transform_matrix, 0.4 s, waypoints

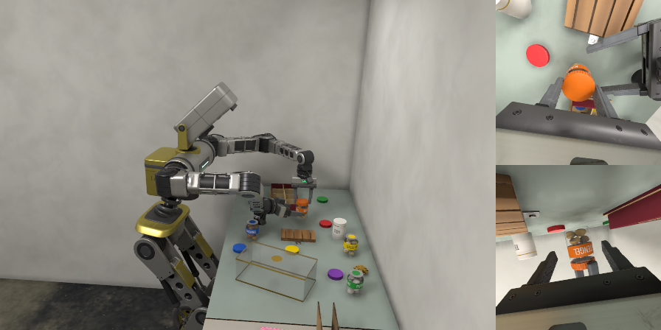R 470 186 78, 68 65 -34, -69 72 -1, 84. L 503 220 114, 0 0 -100, -98 -18 0, 55. Base. Camera 680 -1537 938, -23 91 -35, 97 25 2
right matrix: -0.242 -0.691 0.681 0.470 -0.242 0.723 0.647 0.186 -0.940 -0.008 -0.342 0.078; gripper: 0.084
left matrix: 0.179 -0.984 0.001 0.503 -0.984 -0.179 -0.004 0.220 0.004 0.000 -1.000 0.114; gripper: 0.055
base: 0.000 0.000 0.000

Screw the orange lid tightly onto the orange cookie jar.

right matrix: -0.244 -0.688 0.684 0.503 -0.236 0.726 0.646 0.215 -0.941 -0.004 -0.339 0.060
left matrix: 0.187 -0.982 0.000 0.502 -0.982 -0.187 -0.003 0.220 0.003 0.001 -1.000 0.113; gripper: 0.045
